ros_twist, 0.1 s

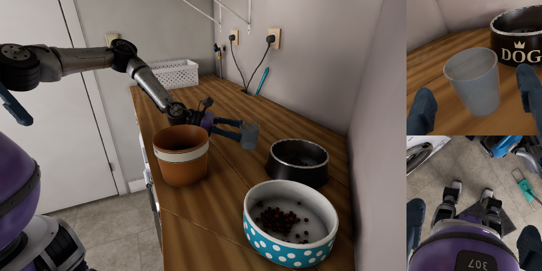R 371 63 276, 0 0 -100, 0 -100 0, 100. L 530 612 62, 91 34 -24, 35 -94 1, 88. Camera 791 -14 398, -48 75 -46, 86 51 -6

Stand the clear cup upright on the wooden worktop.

right_twist: {linear: {x: 0.000, y: 0.000, z: 0.000}, angular: {x: 0.00, y: 0.00, z: 0.00}}
right_gripper: {position: 0.100}
left_twist: {linear: {x: -0.072, y: -0.031, z: 0.124}, angular: {x: 0.00, y: 0.00, z: 0.00}}
left_gripper: {position: 0.088}
